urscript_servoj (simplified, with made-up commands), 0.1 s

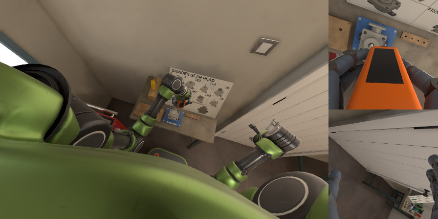R joints 31 -10 130 0 -110 0, 436 -433 242, 66 -39 -64, 55 -33 77, 126, tips 0 -75 146, 12 74 147, -12 74 147. L joints -17 3 114 32 -92 131, 462 42 201, 0 1 -100, 26 -97 -1, 35, tips 0 27 143, 12 -26 145, -12 -25 146. Torso joints 755. Base. Head 20 66. Camera 89 20 918, 38 14 -91, 34 -94 0
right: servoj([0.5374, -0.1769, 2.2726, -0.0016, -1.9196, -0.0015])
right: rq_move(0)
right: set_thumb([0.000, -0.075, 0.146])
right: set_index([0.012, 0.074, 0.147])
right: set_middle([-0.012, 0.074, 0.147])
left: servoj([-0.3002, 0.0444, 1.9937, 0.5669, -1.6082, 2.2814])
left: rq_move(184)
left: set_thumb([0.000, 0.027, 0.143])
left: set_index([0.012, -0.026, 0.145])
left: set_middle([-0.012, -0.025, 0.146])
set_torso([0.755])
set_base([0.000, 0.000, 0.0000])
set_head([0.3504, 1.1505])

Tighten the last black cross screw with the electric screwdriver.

left: servoj([-0.3000, 0.0389, 1.9854, 0.5666, -1.5957, 2.2733])
left: rq_move(214)
left: set_thumb([0.000, -0.005, 0.129])
left: set_index([0.012, -0.001, 0.136])
left: set_middle([-0.012, 0.001, 0.136])
